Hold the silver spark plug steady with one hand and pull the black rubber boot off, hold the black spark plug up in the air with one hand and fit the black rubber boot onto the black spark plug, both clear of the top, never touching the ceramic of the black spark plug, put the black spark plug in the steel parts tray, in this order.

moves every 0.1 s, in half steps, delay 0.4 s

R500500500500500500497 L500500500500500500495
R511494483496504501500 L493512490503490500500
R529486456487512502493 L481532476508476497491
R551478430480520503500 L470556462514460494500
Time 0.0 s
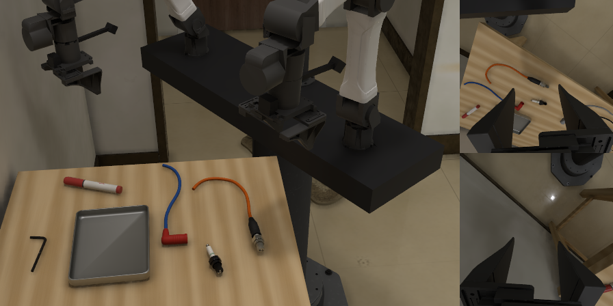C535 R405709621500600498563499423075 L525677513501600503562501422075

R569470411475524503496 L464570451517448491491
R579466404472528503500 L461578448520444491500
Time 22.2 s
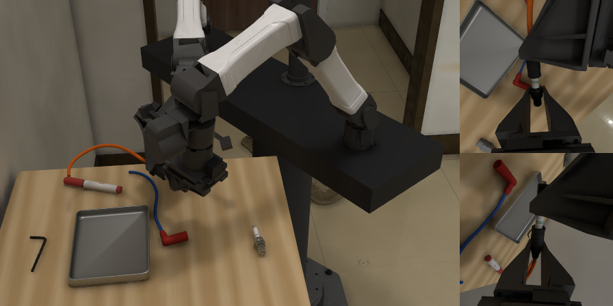C535 R458694512443551436477415454019 L467699509495598520568489572023

hold
hold
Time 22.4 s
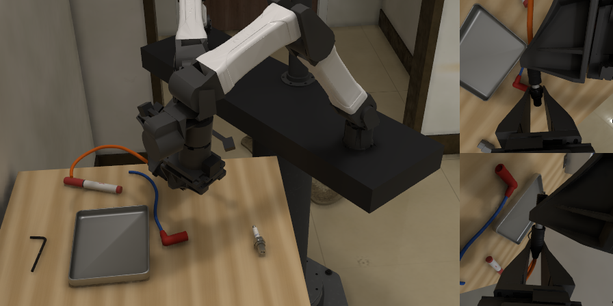C535 R460694512442551436477415453019 L467699511496598520570488571023

hold
hold
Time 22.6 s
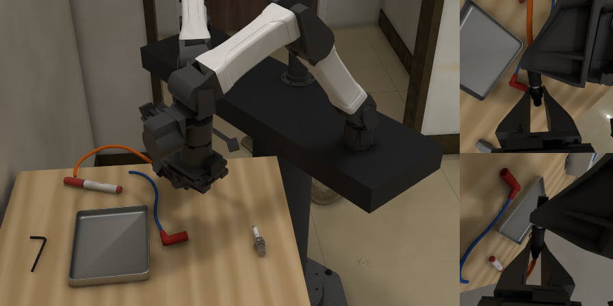C535 R461695514440550438478415452019 L471700510505598518569484571023

hold
hold
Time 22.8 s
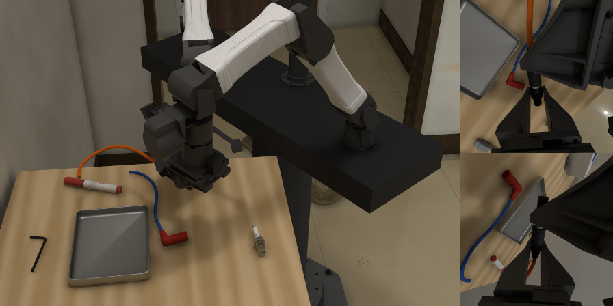C535 R459695514439550439478415453019 L470700510503598518569485571023

hold
hold
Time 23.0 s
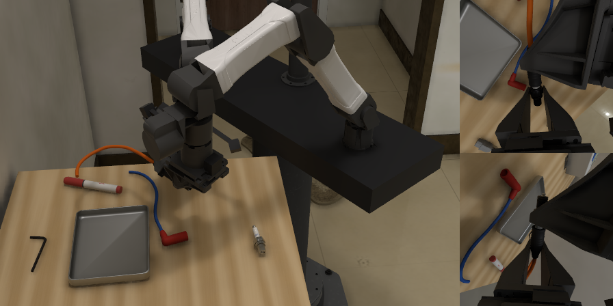C535 R458695514439550439477415453019 L470700510502598517569486571023

R490492493497498497500 L483494492503496511500
R462492499499506499500 L495500482500494506500
R429486512501516504500 L518518470499492496500
R406482523503522508500 L535530458497490486500
R424480512499518504500 L519518463497492494500
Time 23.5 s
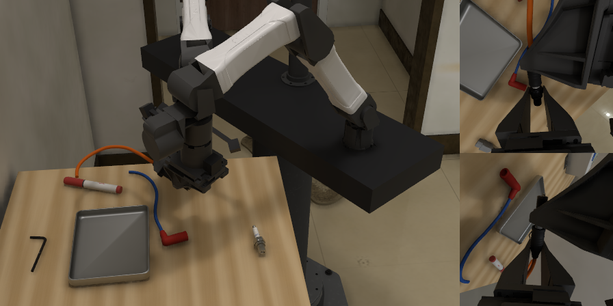C535 R457695514438550439477415453019 L470700509502598518569486571023

R455480498494510500500 L498500470494494506500
R481480488490502496500 L483486480496496513500
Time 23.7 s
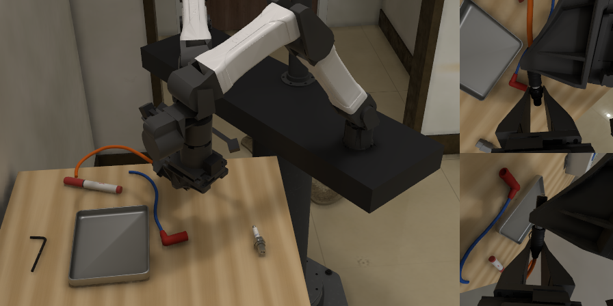C535 R456695514438550439477415453019 L470700509502598517568486572023

R503480480490496493500 L473476488497498517500
R508482480490496493500 L476474490497498517500
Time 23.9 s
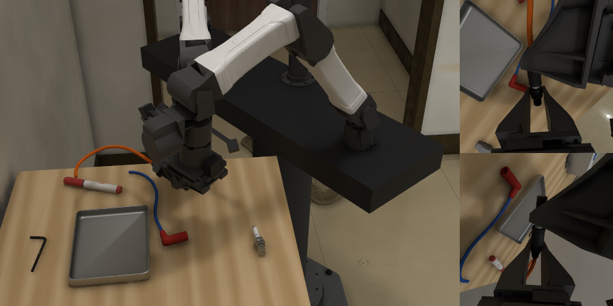C535 R456695514438550440477415453019 L470701509502598518568485572023

R508482483
R508482483
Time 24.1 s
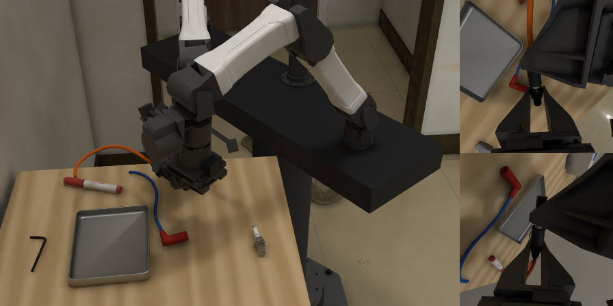C535 R456695514439550439477415453019 L469700509500598518569486571023

hold
R505484483490498493520
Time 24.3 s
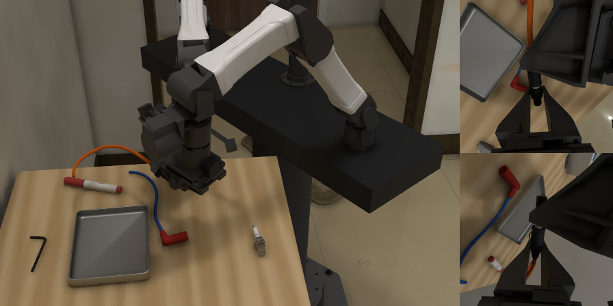C535 R456695513440551438477415453019 L468700509499598518569487572023

hold
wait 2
R505482489
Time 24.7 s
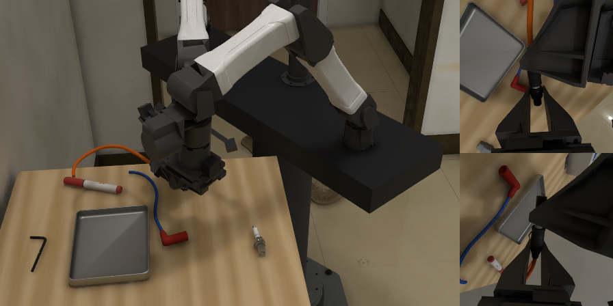C535 R456695513439551439477415453019 L468700509499598518569487572023

R507472504494498497500
R506460525496500496500
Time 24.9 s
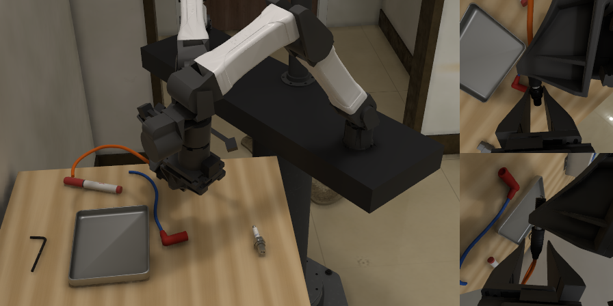C535 R457695513440551438476415453039 L468700509498598518569488572023

R506458545501498487500
R506466551505494474500 L481478490
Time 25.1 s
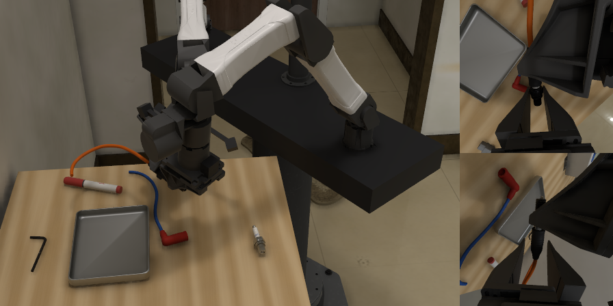C535 R457695513440551438476415453039 L467700509498598518569488572023

R501480548511488463500 L463496478490496513500
R484498548518488453500 L439516463480494512500
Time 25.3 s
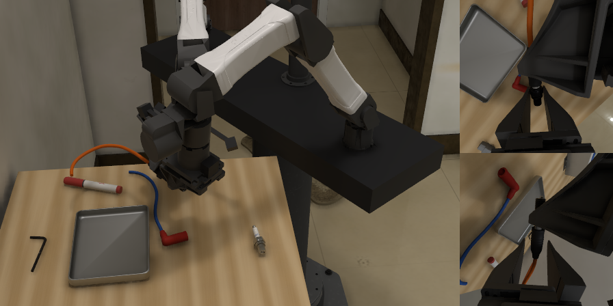C535 R457694514440551438476415453039 L467700509498598518569488572023

R470518549525488446500 L421528449470494510500
R468530547527486443500 L413532452466496509500
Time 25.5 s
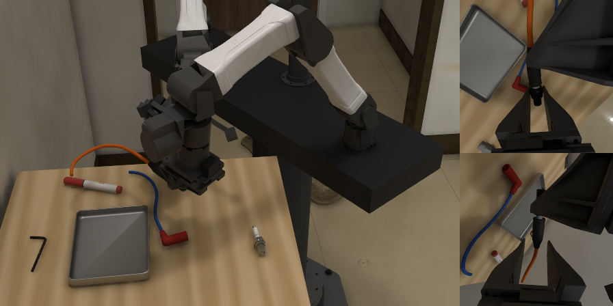C535 R458691519445556438471418451039 L467700509498598518569488572023

R470522543526486442500 L413530460465498508500
R469520537525484443500 L417528467466498506500
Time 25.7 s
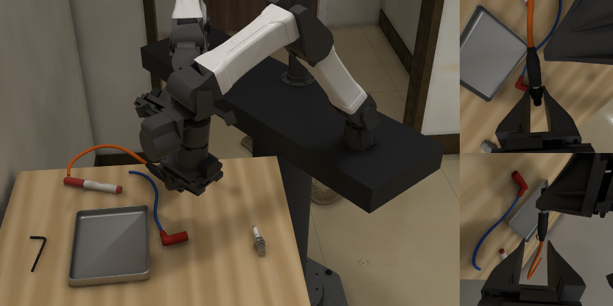C535 R458691522454564438465423447039 L465700507495599515568492573023

R469530540526484444500 L433518474473498507500
R468538547529484444500 L450508480480498509500
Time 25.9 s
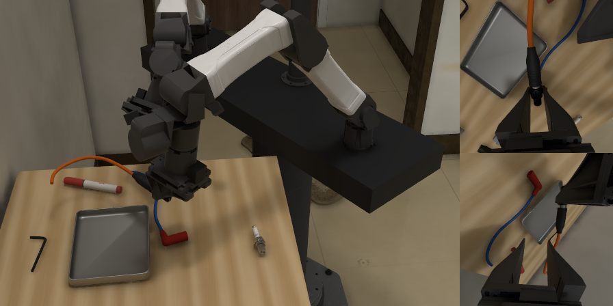C535 R455696528469577444455437437039 L458703502493600504567502574023

R470540549530486446500 L467502485
R471534544526488447500
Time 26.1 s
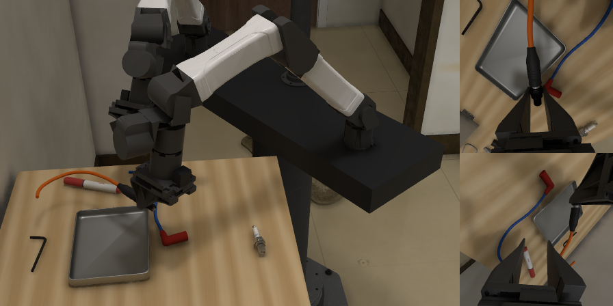C535 R451697532492587451446455429039 L449707498492599490567512574023

R478522534519492460500 L482502496496500504500
R486512523512494473500
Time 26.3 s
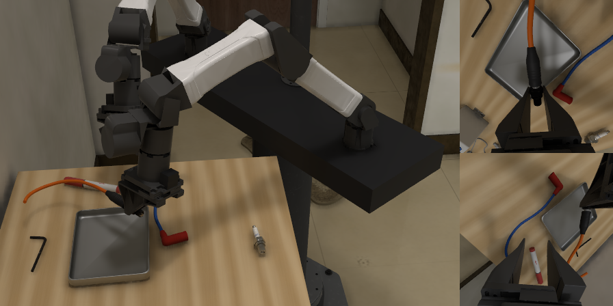C535 R448699537511590459443472423039 L445708496491598484566518573023

R490506513507496484500
R496508504503498491500
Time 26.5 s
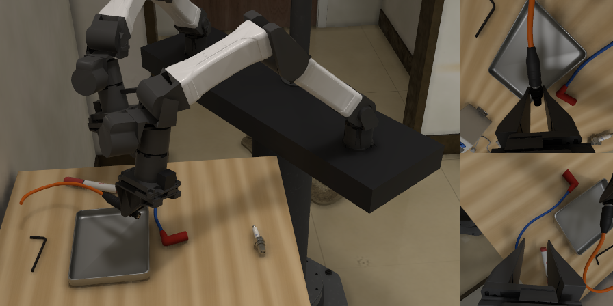C535 R446702540524591466443485419039 L445708495491598483566519573023

hold
hold
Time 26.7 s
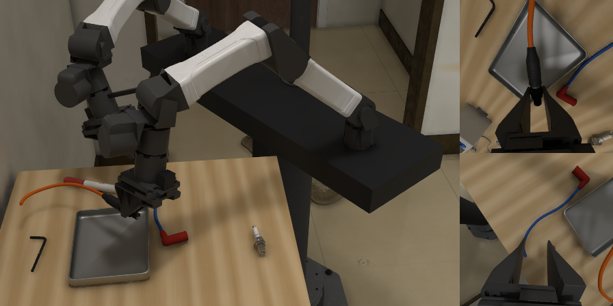C535 R444704544537589473444498417039 L445708495491598483566519572023

R499508501 L484530496499500501500
L482558496500502500500
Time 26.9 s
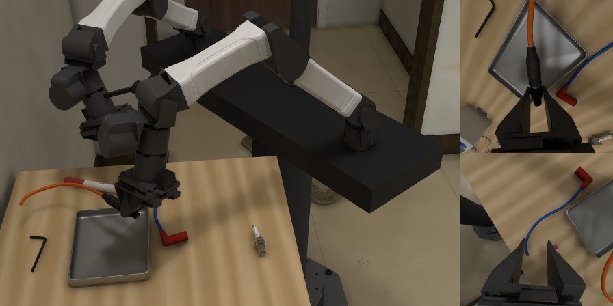C535 R444703544539588474445500417039 L445708496491598483566519572023

L479574496500504497500
L479568499
